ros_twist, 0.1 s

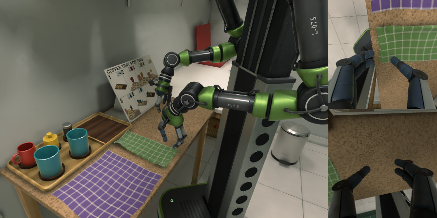R 223 -219 103, -6 -18 -98, -66 -74 17, 54, tips 0 -36 145, 12 35 147, -12 35 147. L 250 56 87, -1 0 -100, 64 -77 -1, 36, tips 0 27 146, 12 -26 146, -12 -26 147. Base. Camera 451 692 592, -22 -85 -47, -97 22 5

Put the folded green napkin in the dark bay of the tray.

right_twist: {linear: {x: 0.000, y: 0.000, z: 0.000}, angular: {x: 0.00, y: 0.00, z: 0.00}}
right_gripper: {position: 0.054}
right_thumb: {thumb_x: 0.000, thumb_y: 0.000, thumb_z: 0.000}
right_index: {index_x: 0.000, index_y: 0.000, index_z: 0.000}
right_middle: {middle_x: 0.000, middle_y: 0.000, middle_z: 0.000}
left_twist: {linear: {x: 0.012, y: -0.005, z: -0.151}, angular: {x: 0.00, y: 0.00, z: 0.00}}
left_gripper: {position: 0.038}
left_thumb: {thumb_x: 0.000, thumb_y: 0.009, thumb_z: 0.000}
left_index: {index_x: 0.000, index_y: 0.000, index_z: 0.000}
left_middle: {middle_x: 0.000, middle_y: 0.000, middle_z: 0.000}
cmd_vel: {linear: {x: 0.000, y: 0.000}, angular: {z: 0.00}}
